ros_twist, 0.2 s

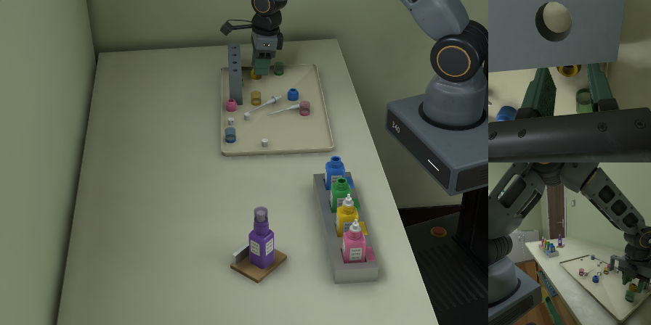R 401 -381 37, 14 -4 -99, -26 -96 0, 38. Base. Camera 1086 1373 1082, -27 -76 -58, -93 36 -3

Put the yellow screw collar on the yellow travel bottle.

twist: {linear: {x: 0.008, y: -0.003, z: -0.055}, angular: {x: 0.00, y: 0.00, z: 0.00}}
gripper: {position: 0.038}
cmd_vel: {linear: {x: 0.000, y: 0.000}, angular: {z: 0.00}}
